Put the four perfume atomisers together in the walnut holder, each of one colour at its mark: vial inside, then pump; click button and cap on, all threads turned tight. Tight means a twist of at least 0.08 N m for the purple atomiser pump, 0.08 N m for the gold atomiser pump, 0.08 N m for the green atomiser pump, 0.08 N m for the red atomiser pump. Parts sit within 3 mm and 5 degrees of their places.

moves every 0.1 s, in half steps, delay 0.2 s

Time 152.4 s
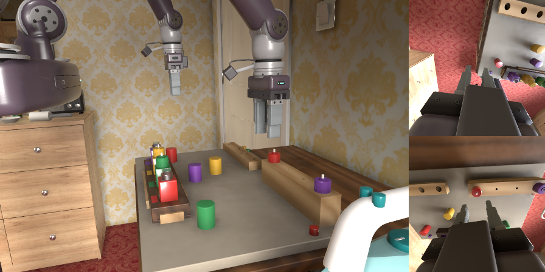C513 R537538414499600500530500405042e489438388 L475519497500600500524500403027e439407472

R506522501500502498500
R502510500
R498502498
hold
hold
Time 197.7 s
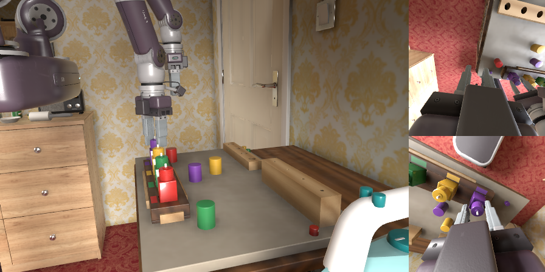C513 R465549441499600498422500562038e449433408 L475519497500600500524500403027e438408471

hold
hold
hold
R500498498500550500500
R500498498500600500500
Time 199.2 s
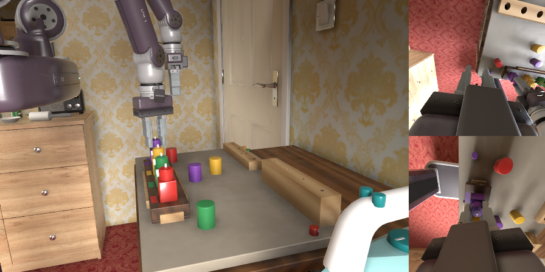C513 R465549441499600502595500533027e450432408 L475519497500600500524500403027e438408471

R500498498500620500500
R500500498500620498500
R500500498500620498500
R500498498502620500500
R501498496502620500500
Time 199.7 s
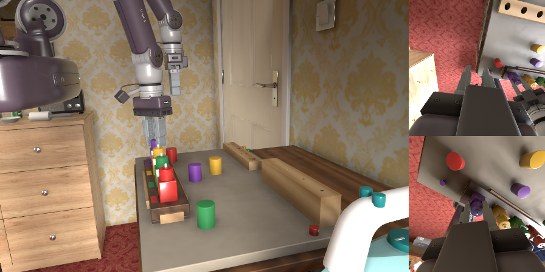C513 R465549442502600501571499429027e449432409 L475519497500600500524500403027e438408471

R501498496500620500500
R499498496500620500500
R499498496500620498500
R499498496500620498500
R497498496500620500500
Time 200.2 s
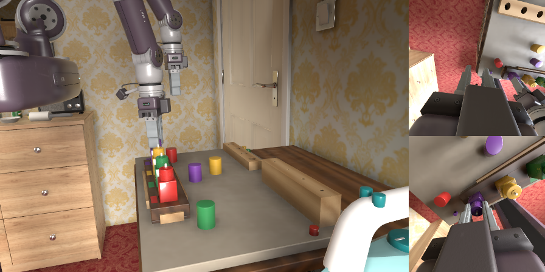C513 R465549441502600499477500403027e449432409 L475519497500600500524500403027e438408471

R497500496500620500500
R497500496500622500500
R499498496500622500500
R497498496500612500500
R497498496500570500500
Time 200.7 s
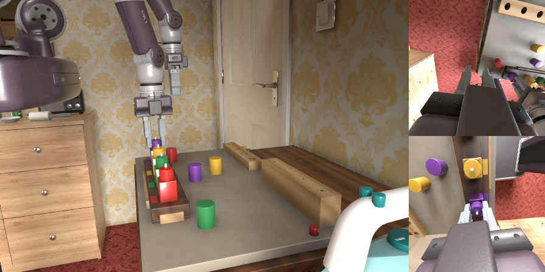C513 R465549441500600498401499490027e449433409 L475519497500600500524500403027e438408471

R497498496500524500511
R498498498500504500500
hold
R500498498
R500498498500490500500
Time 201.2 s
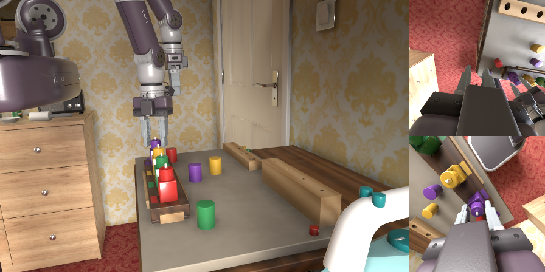C513 R465549441499600498402500521038e449433409 L475519497500600500524500403027e438408471

R500498498500450500500
R500498498500406500500
R500498498500384500500
R500498498500380500500
R500498498500380500500
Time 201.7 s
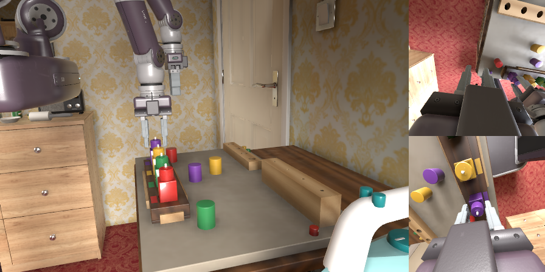C513 R465549441500600498407499463038e449433409 L475519497500600500524500403027e438408471

R500498498500380500500
R500498498500380500500
R500500498500380500500
R498500498500380500500
R498498498500380500500
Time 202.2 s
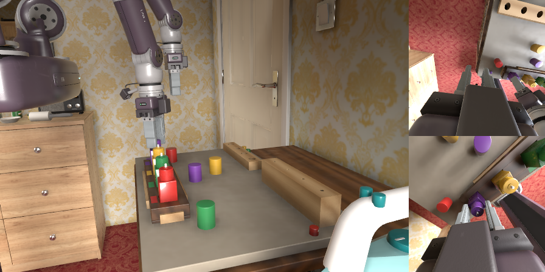C513 R465549441502600499482500402038e449432409 L475519497500600500524500403027e438408471

R498498498500380500500
R499498496500380500500
R499498496500380500500
R498498498500380500500
R498500498500380500500
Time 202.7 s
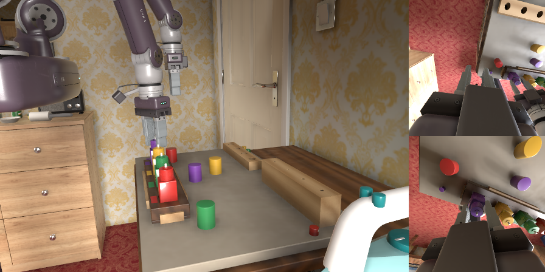C513 R465549441501600502581500441038e449431409 L475519497500600500524500403027e438408471

R498498498500380500500
R498498498500380500500
R498498498500380500500
R500498498500380498500
R500498498502380498500
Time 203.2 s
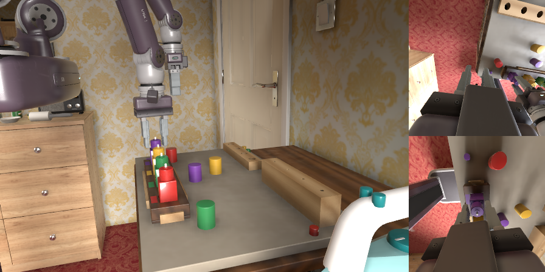C513 R465549441499600502588500547038e450431409 L475519497500600500524500403027e438408471

R499498496500380500500
R499498496500380500500
R499498496500380500500
R497498496500380500500
R498498498500380500500
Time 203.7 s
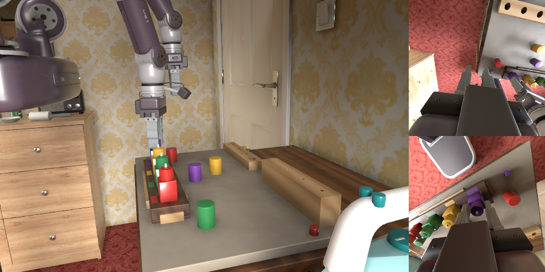C513 R465549441498600500496500600038e450432409 L475519497500600500524500403027e438408471

R500498498500388500500
R500498498502430500500
R500500498502476500462
hold
R498498498500500500500
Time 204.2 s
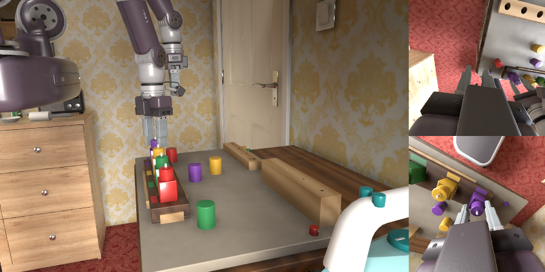C513 R465549441499600499421500561038e450432409 L475519497500600500524500403027e438408471

hold
hold
R499498496
hold
hold
hold
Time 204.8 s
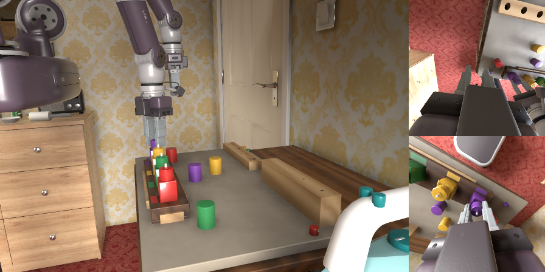C513 R465549441499600498421500561027e450432409 L475519497500600500524500403027e438408471

R498498498500550500500
R498498498500600500500
R498498498500618500500
R498498498500620500500
R498498498500620500500
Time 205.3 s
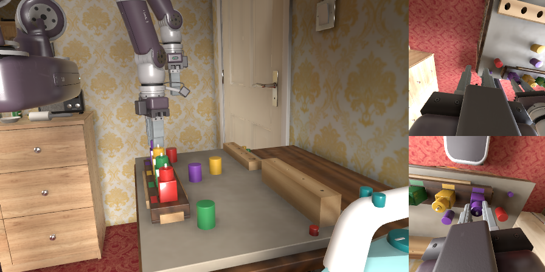C513 R465549441498600499467500595027e450432409 L475519497500600500524500403027e438408471

R500498498500620500500
R500498498500620500500
R500498498500620500500
R500498498500620500500
R500498498500620500500
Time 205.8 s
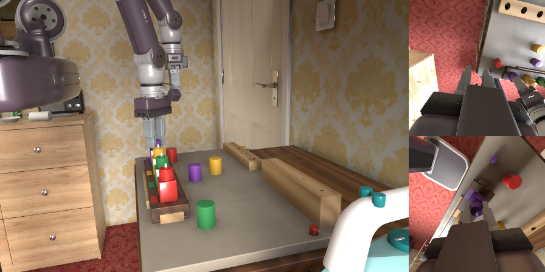C513 R465549441499600501563500578027e450432409 L475519497500600500524500403027e438408471

R500498498500620500500
R500498498502620500500
R500498498502620500500
R500498498500620500500
R500498498500620500500
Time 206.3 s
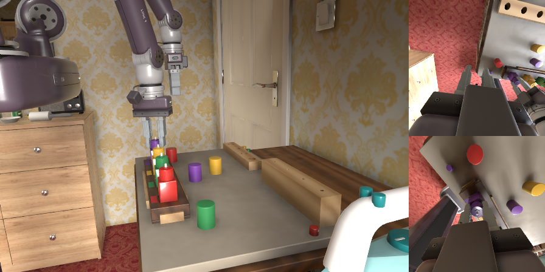C513 R465549441501600502597500477027e450431409 L475519497500600500524500403027e438408471

R499498496500620500500
R499498496500620500500
R499498496500620500500
R499500496500620500500
R497500496500620500500
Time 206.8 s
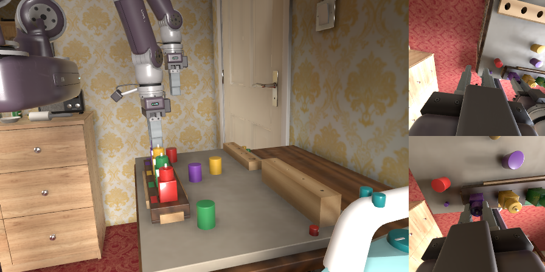C513 R465549441502600500511500401027e449432410 L475519497500600500524500403027e438408471

R497498496500620498500
R497498496500620498500
R499498496500622500500
R499498496502620500500
R499498496500620500500
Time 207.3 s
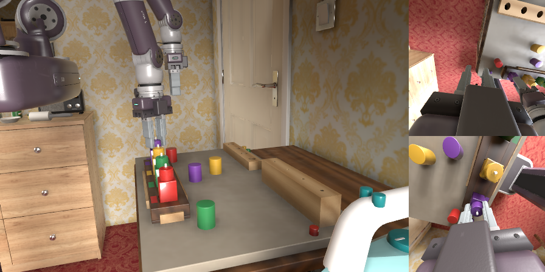C513 R465549441501600498422500438027e449432410 L475519497500600500524500403027e438408471

R497498496500612500500
R498498498500570498500
R498498498500526498511
R499498496500504500500
R499498496
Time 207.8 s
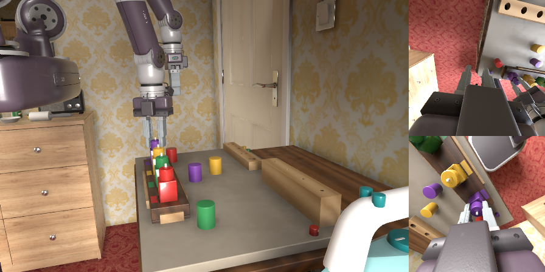C513 R465549441500600498402500521032e450432410 L475519497500600500524500403027e438408471

hold
R498498498500492500500
R498498498500452500500
R500498498500410500500
R500498498500390500500
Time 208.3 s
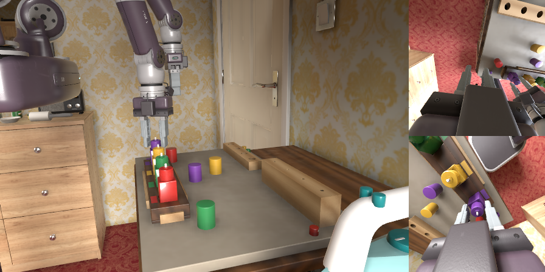C513 R465549441499600498400500506038e450432410 L475519497500600500524500403027e438408471

R500500498500386500500
R500498498500386500500
R500498498500386500500
R500498498500386500500
R500498498500386500500
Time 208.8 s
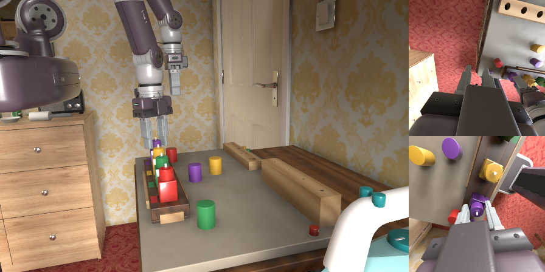C513 R465549441501600498436500423038e449432410 L475519497500600500524500403027e438408471

R500498500500386500500
R498498498500388500500
R498498498500388500500
R500498498500386500500
R500500498500386500500
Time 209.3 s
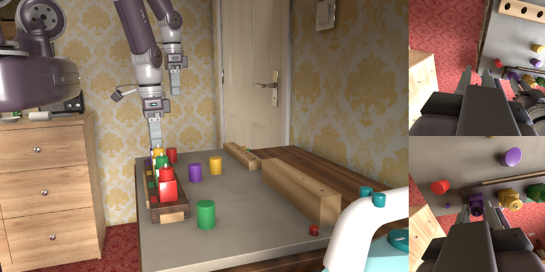C513 R465549441502600501546500411038e449431410 L475519497500600500524500403027e438408471

R498500498500386500500
R498498498500386500500
R498498498500386500500
R497498496500386500500
R497498496500386500500
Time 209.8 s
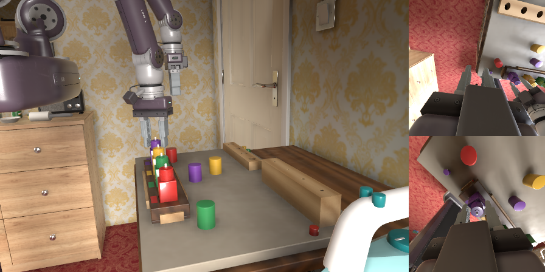C513 R465549442500600502599500486038e450431409 L475519497500600500524500403027e438408471

R498498498500386500500
R500498498500386500500
R500498498500386500500
R499498496502386500500
R497498496502386500500
